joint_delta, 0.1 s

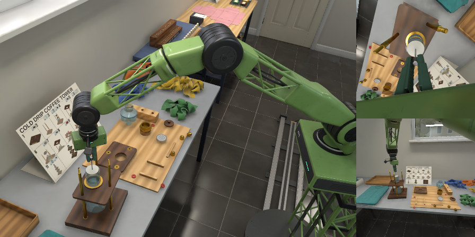R joints -18 58 66 0 56 75, 1026 313 303, 0 0 -100, 84 54 0, 10. Torso joints 816. Base. Camera 693 1087 1189, 3 -78 -63, -99 -13 10

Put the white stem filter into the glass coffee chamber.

R500503501500496500490 B500500500
